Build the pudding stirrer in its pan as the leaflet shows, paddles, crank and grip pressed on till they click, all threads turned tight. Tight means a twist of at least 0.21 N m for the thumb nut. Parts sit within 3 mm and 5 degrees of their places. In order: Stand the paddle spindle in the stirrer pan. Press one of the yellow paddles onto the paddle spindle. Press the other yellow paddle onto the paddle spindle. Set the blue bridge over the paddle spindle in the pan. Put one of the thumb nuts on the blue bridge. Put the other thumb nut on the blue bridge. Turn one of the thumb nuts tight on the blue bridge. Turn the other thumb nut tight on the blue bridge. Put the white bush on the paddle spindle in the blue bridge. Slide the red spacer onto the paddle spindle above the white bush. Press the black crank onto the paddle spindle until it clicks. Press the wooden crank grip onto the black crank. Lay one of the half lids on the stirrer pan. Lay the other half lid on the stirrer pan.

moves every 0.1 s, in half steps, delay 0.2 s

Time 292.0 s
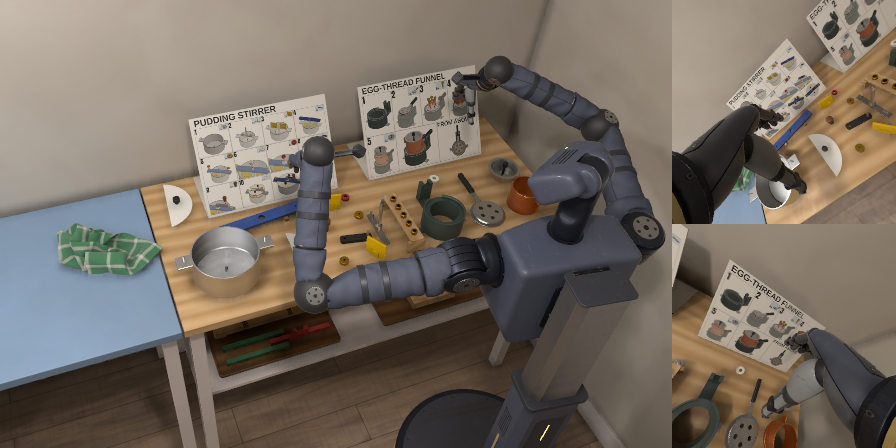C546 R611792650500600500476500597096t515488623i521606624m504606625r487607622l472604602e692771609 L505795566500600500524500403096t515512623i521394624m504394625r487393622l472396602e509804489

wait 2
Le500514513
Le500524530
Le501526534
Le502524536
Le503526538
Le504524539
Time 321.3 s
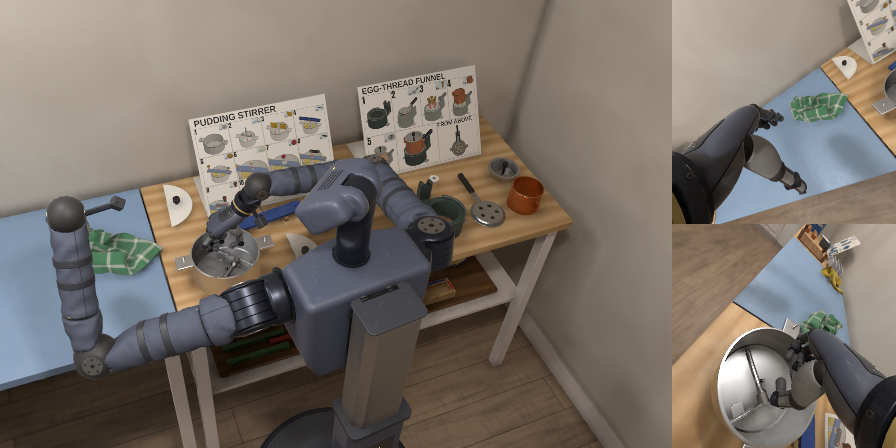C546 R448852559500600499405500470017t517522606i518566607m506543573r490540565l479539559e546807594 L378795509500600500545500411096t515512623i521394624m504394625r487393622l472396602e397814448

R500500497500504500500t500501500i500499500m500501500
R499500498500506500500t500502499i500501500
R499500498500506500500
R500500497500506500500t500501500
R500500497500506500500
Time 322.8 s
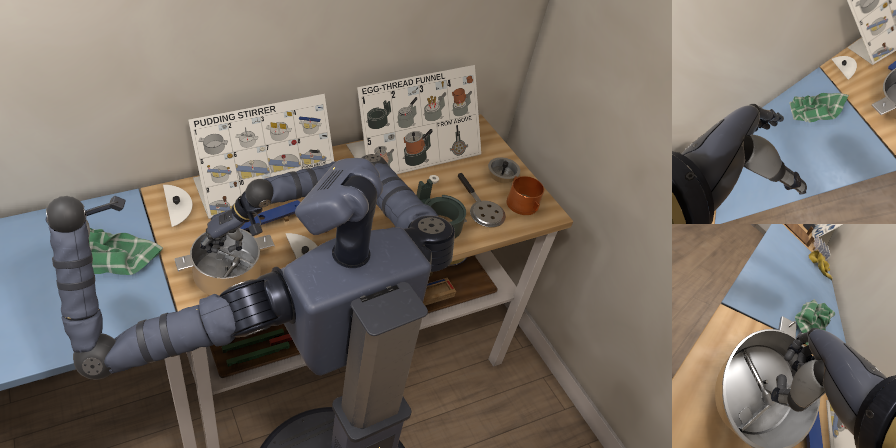C546 R448852557500600500401500486014t517527606i518567607m507544574r490540566l479539560e545807593 L378795509500600500545500411096t515512623i521394624m504394625r487393622l472396602e397814448

R500500497500506500500
R500500497500504500500
R500500500500504500500
R500500500500506500500
R500500497500506500500
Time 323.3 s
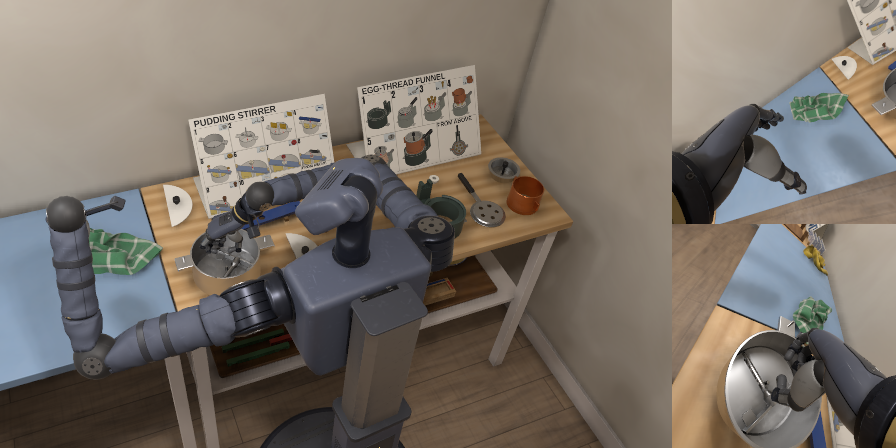C546 R447852556500600500400500491014t517527606i518567607m507544574r490540566l479539560e544807593 L378795509500600500545500411096t515512623i521394624m504394625r487393622l472396602e397814448

R500500497500506500500
R500500497500506500500
R500500497500506500500
R500500497500506500500
R500500497500506500500
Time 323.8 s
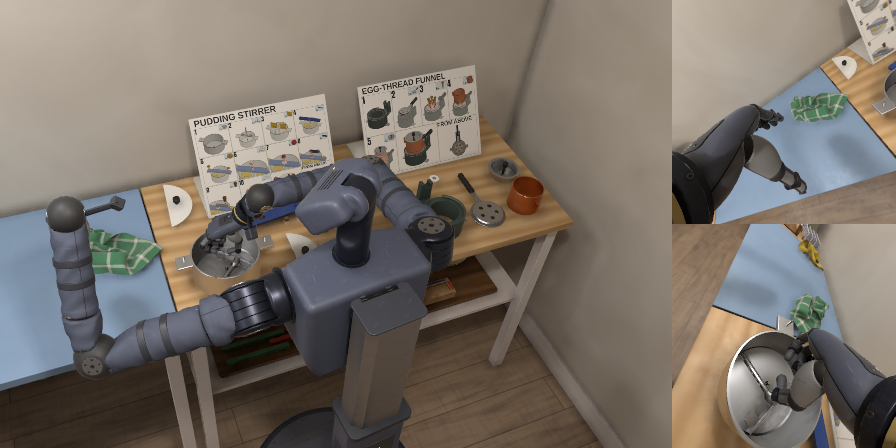C546 R447852556500600500400500496014t517527606i518567607m507544574r490540566l479539560e544807593 L378795509500600500545500411096t515512623i521394624m504394625r487393622l472396602e397814448

R500502497500506500500
R499502498500504500500
R499500498500504500500
R500500497500506500500
R500500497500506500500e497496500
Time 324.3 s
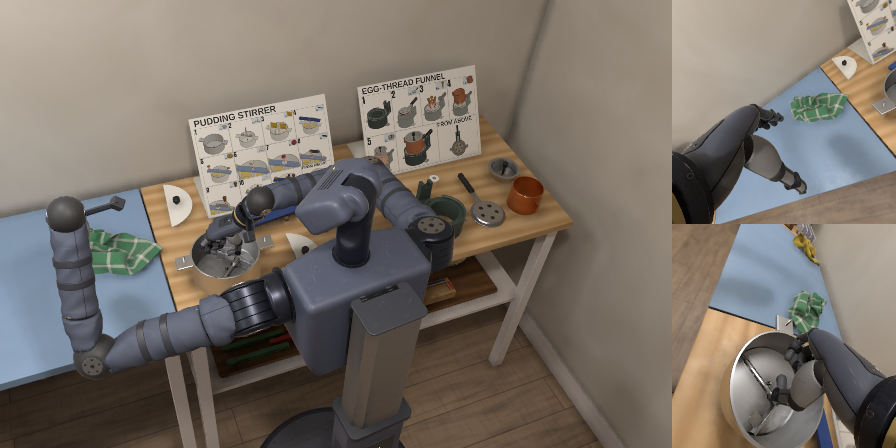C546 R447853555500600500400500502014t517527606i518567607m507544574r490540566l479539560e543807593 L378795509500600500545500411096t515512623i521394624m504394625r487393622l472396602e397814448

Re498492501
hold
R502500499
hold
hold
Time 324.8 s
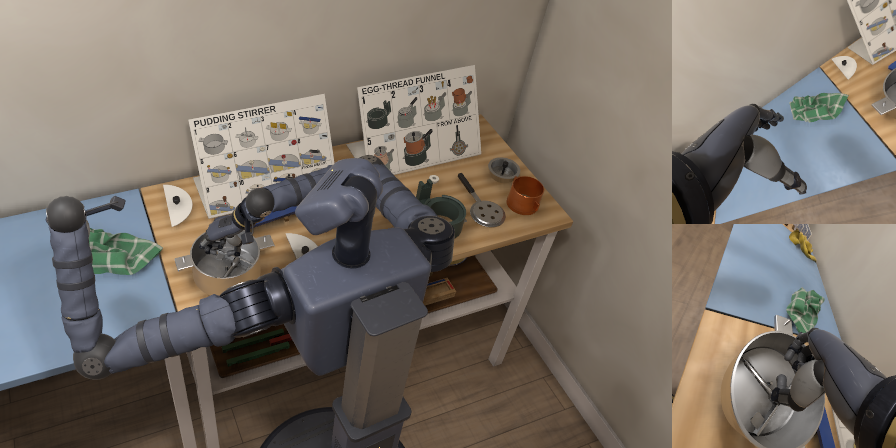C546 R447853555500600500400500505014t517527606i518567607m507544574r490540566l479539560e543807593 L378795509500600500545500411096t515512623i521394624m504394625r487393622l472396602e397814448

R500500500500502500500
R499502498500506500500
R500502497500506500500
R500502497500504500500
R500500497500506500500
R500500497500506500500
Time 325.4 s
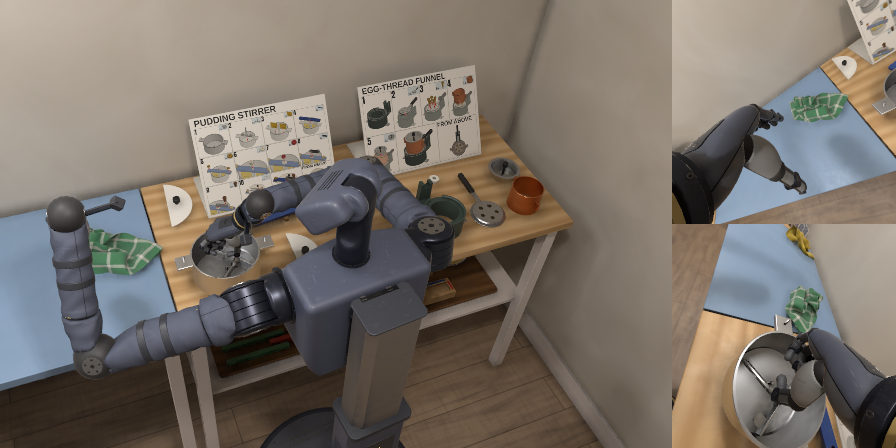C546 R447853554500600500400500509014t517527606i518567607m507544574r490540566l479539560e542807592 L378795509500600500545500411096t515512623i521394624m504394625r487393622l472396602e397814448

R500502497500506500500
R502502499500506500500
R500502500500506500500
R499502498500506500500
R500502497500506500500
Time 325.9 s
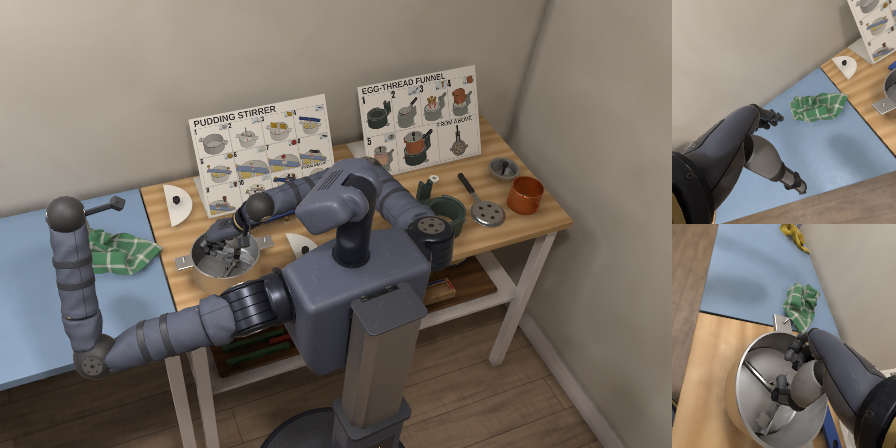C546 R447854554500600500401500514014t517527606i518567607m507544574r490540566l479539560e541808592 L378795509500600500545500411096t515512623i521394624m504394625r487393622l472396602e397814448

R500500497
R500500497500504500500
R500500497500506500500
R500502497500506500500
R500502497502506499500
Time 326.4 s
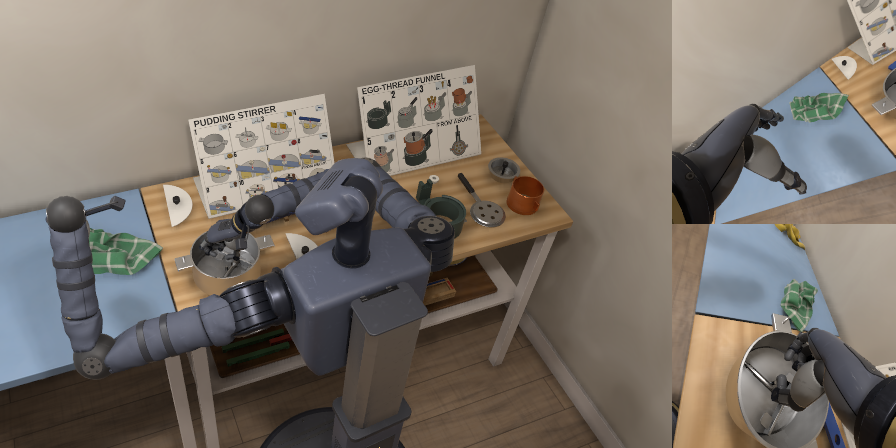C546 R447854553500600500402500519014t517527606i518567607m507544574r490540566l479539560e540808591 L378795509500600500545500411096t515512623i521394624m504394625r487393622l472396602e397814448

R500500497502506499500
R499500498501506502500
R500500497501506502500
R500502497500506500500
R500502497500506500500
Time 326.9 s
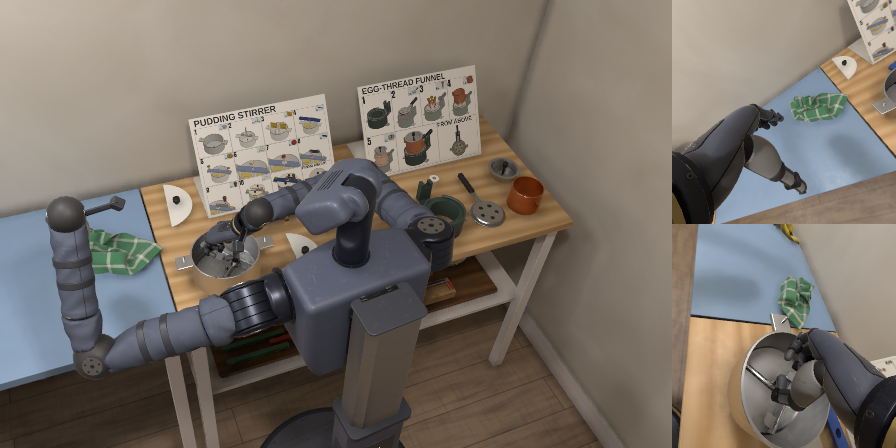C546 R447854552500600501403500525014t517527606i518567607m507544574r490540566l479539560e539809590 L378795509500600500545500411096t515512623i521394624m504394625r487393622l472396602e397814448

R500502497500506500500
R500500497500504500500
R500500500500504500500
R499500498500506500500
R500502497500506500500
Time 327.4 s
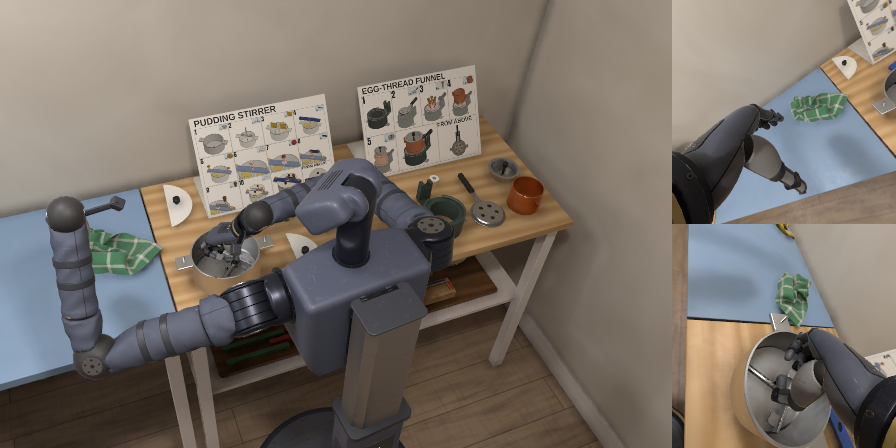C546 R447855552500600500405500530014t517527606i518567607m507544574r490540566l479539560e538809590 L378795509500600500545500411096t515512623i521394624m504394625r487393622l472396602e397814448

R500502497500506500500
R500502497500506500500
R500500497500506500500
R500500497500506500500
R499502498500506500500
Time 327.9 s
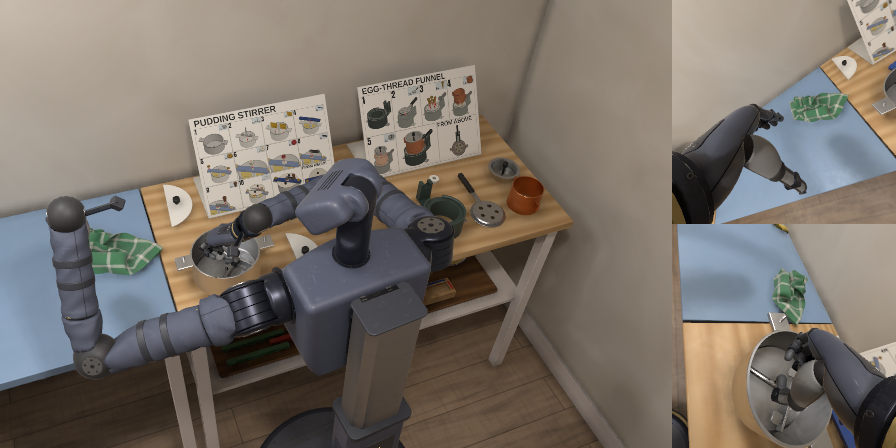C546 R447855551500600500407500536014t517527606i518567607m507544574r490540566l479539560e537810589 L378795509500600500545500411096t515512623i521394624m504394625r487393622l472396602e397814448

R499502498500504500500
R500502497500504500500
R500504497500506500500
R502510499500506500500
R502518499500504500500
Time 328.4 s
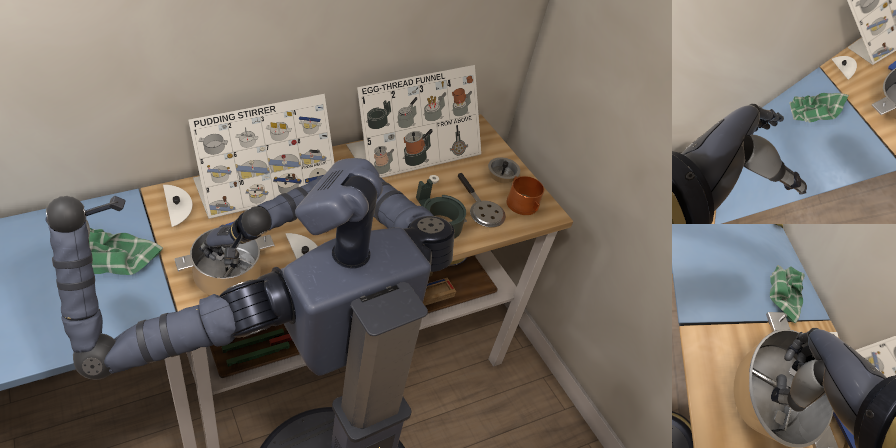C546 R447856550500600500408500540014t517527606i518567607m507544574r490540566l479539560e535810588 L378795509500600500545500411096t515512623i521394624m504394625r487393622l472396602e397814448

R500524500500502500500
R500526500
R502526499
R502522499e502506499
R500514500
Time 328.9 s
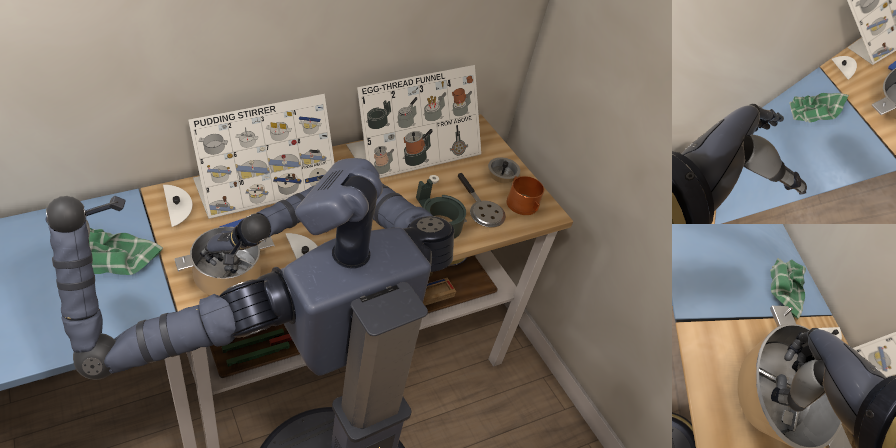C546 R447862550500600500409500542014t517527606i518567607m507544574r490540566l479539560e535814587 L378795509500600500545500411096t515512623i521394624m504394625r487393622l472396602e397814448

hold
hold
hold
R501512502
R501528504
R501538504
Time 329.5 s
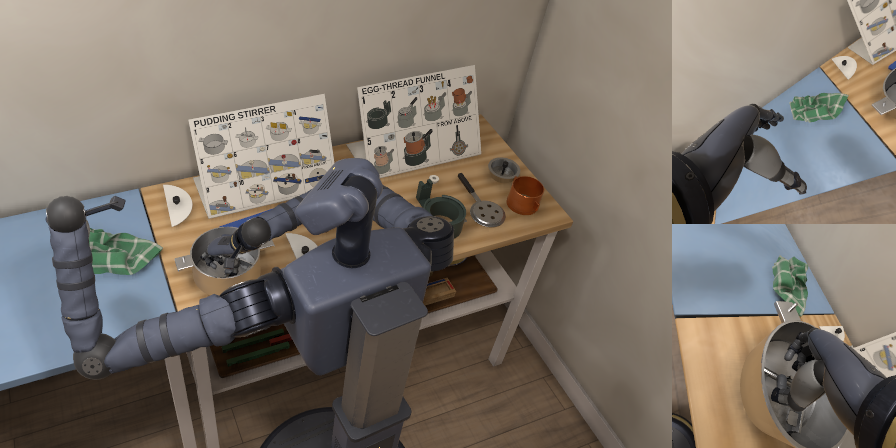C546 R447864550500600500409500542014t517527606i518567607m507544574r490540566l479539560e536815587 L378795509500600500545500411096t515512623i521394624m504394625r487393622l472396602e397814448

R500538503
R501534502
R501528502
R502526499
R502524499
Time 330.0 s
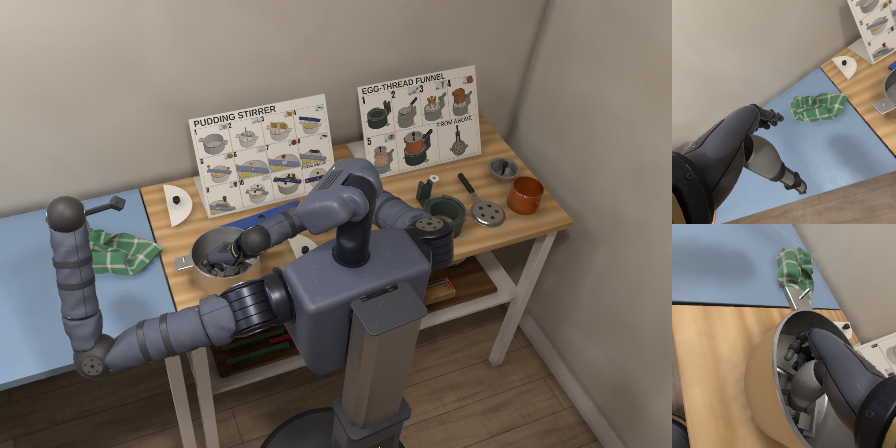C546 R447874551500600500409500542014t517527606i518567607m507544574r490540566l479539560e537820586 L378795509500600500545500411096t515512623i521394624m504394625r487393622l472396602e397814448

R500512500e499500498
hold
hold
Rt500504500i500497501
Rt500505500i500496501
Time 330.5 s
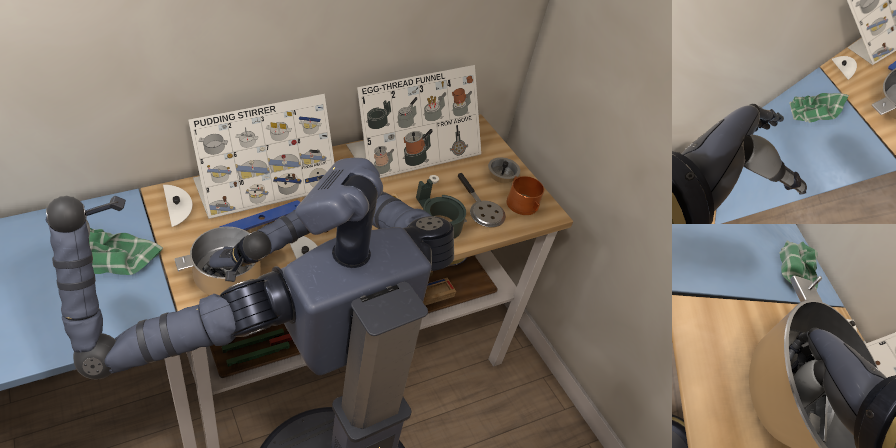C546 R447877551500600500409500542013t517527606i518567607m507544574r490540566l479539560e537821585 L378795509500600500545500411096t515512623i521394624m504394625r487393622l472396602e397814448

Ri500496501
Ri500496500
Ri500496500
Rt500501500i500496500
Rt500502500i500496501
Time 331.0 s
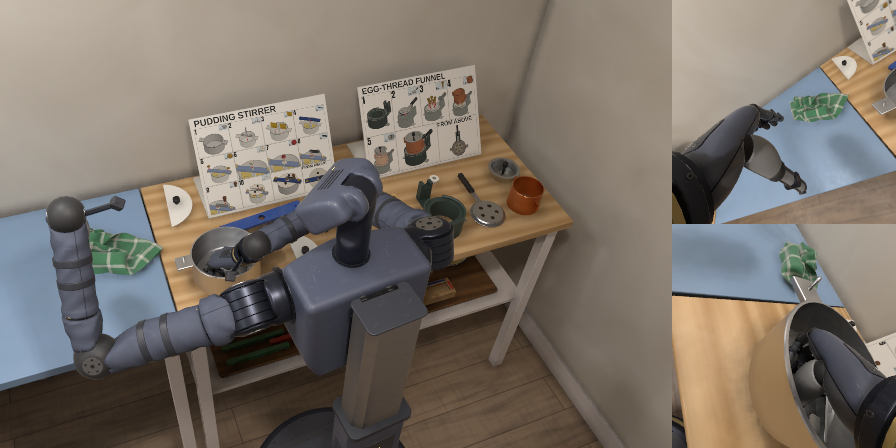C546 R447877551500600500409500542006t517532606i518561607m507544574r490540566l479539560e537821585 L378795509500600500545500411096t515512623i521394624m504394625r487393622l472396602e397814448

Rt500503500i500496501
Rt500503500i500496501
Rt500499500i500499500
Rt501502498i501498498m500500499r500500499l500500499
Rt501504497i501496497m500500497r500500497l501500497
Rt501505497
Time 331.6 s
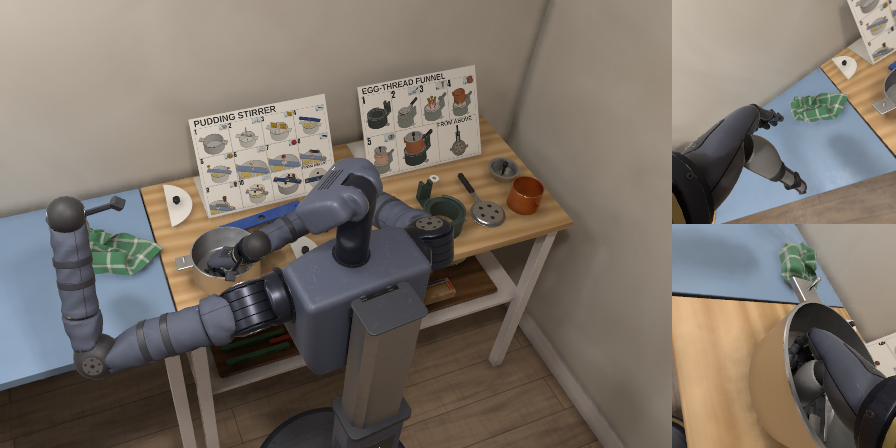C546 R447877551500600500409500542003t517533606i518558608m507544574r490540566l478539559e537821585 L378795509500600500545500411096t515512623i521394624m504394625r487393622l472396602e397814448

Rt500505498i500496499m500500497r500500497
Rm500500497r500500497l501500497
Rm500500497
Ri501495499m500500497r500500497
Rt501505498m500500497r500500497l500500498
R499490498496500501500
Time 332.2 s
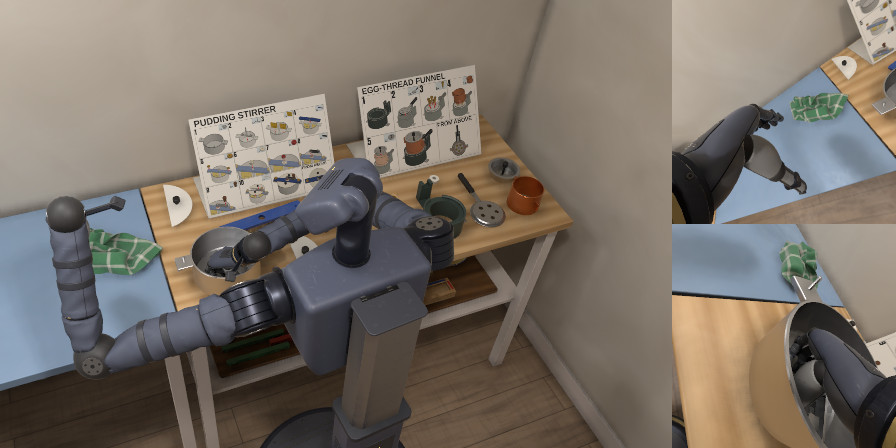C546 R447877551500600500409500542001t517534606i519557607m507544568r490540561l480539555e537821585 L378795509500600500545500411096t515512623i521394624m504394625r487393622l472396602e397814448

R499476498491500504500m500500497r500501498l500501498
R499466498488500507500
R499466498488500507500
R500464503488500507500m500501498r499501499l500501499
R502466506485500506500
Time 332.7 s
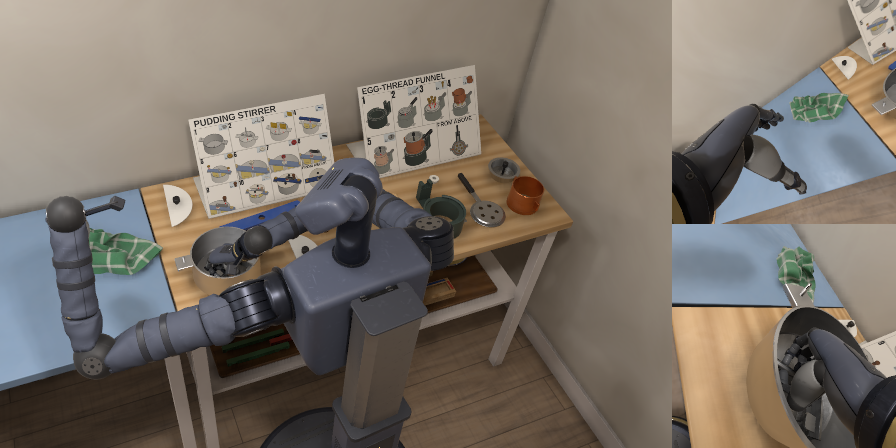C546 R446872550497600493409500542001t518534606i519557608m507544564r491541558l479540552e540821587 L378795510500600500545500411096t515512623i521394624m504394625r487393622l472396602e397814448

R504468509485500506500
R507470512485500506500i501495497r500501499l500501499
R509472518485500506500e533492518
R509476523483500508500e535492517
R512480526483500508500
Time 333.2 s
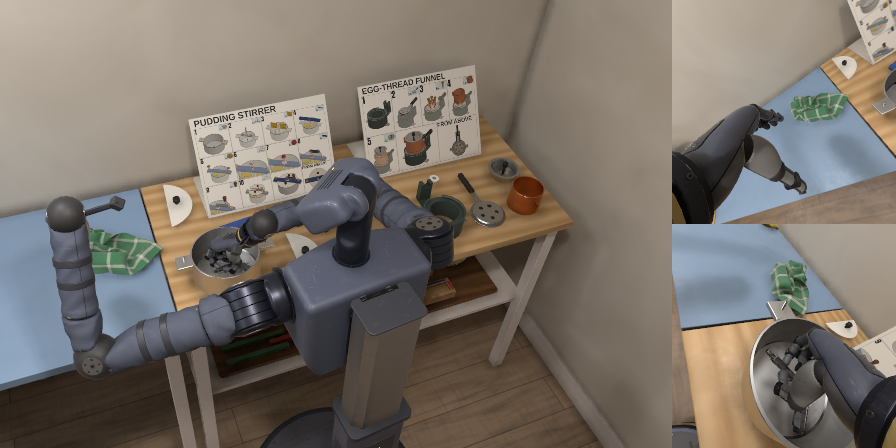C546 R447864552491597479409500542002t518534606i519557608m507545563r490542557l478541551e547819591 L378795509500600500545500411096t515512623i521394624m504394625r487393622l472396602e397814448

R513484528486500508500
R514488529488500507500
R514492532486500505500
R514498532486500505500
R513502528489500506500
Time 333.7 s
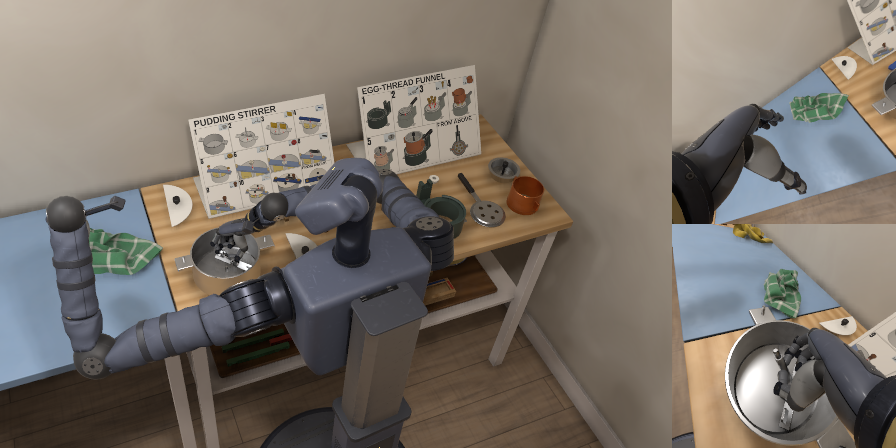C546 R450859559484593466409500542002t518534606i519557608m507545563r490542556l478542551e557819594 L378795509500600500545500411096t515512623i521394624m504394625r487393622l472396602e397814448

R508504517492500503500
hold
hold
R500504500
R501502502
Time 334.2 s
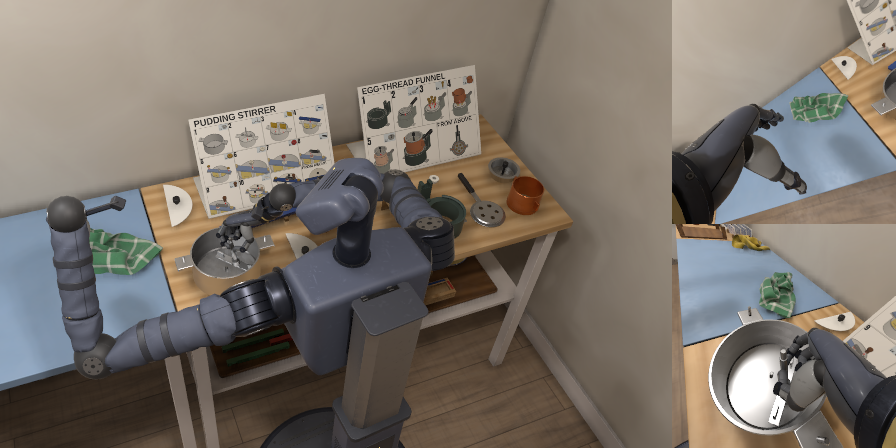C546 R452858564481589459409500542002t518534606i519557608m507545563r490542556l478542551e562820594 L378795509500600500545500411096t515512623i521394624m504394625r487393622l472396602e397814448

R498492501t500507498i501493497r500501499
R496480501
R496468501
R496466501500498500500t501507497
R496478498500486500500
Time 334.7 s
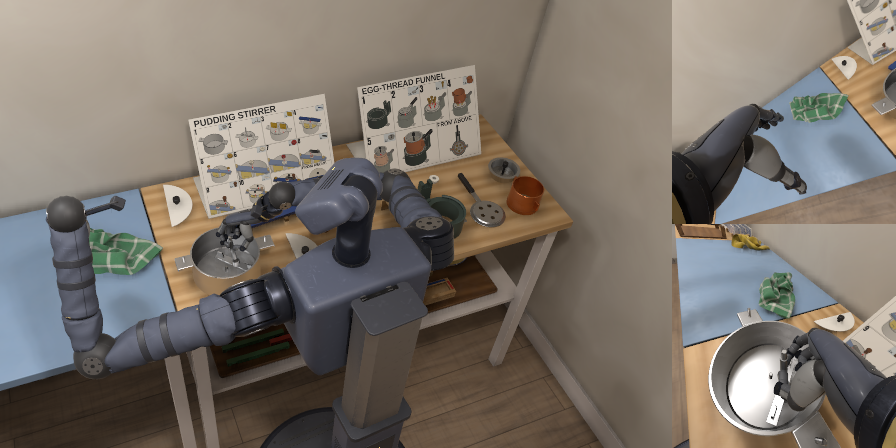C546 R452856564481589459409500542002t517535607i519557609m507545563r490543556l478542551e561818595 L378795510500600500545500411096t515512623i521394624m504394625r487393622l472396602e397814448

R495490496498474501500
R495494496498466501500
R494496495498460501500
R493496490498458501500
R493498490498458501500
